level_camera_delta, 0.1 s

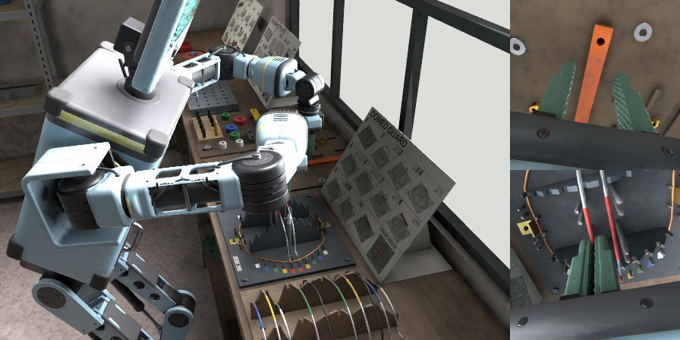R 47 743 1087, 0 100 0, -97 0 -24, 3. L 142 795 1441, 0 100 0, -23 0 97, 40. Base. Camera 868, -2 52 85, 100 4 0

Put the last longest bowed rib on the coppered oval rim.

R499510500500500500497 L500500500 B500500500
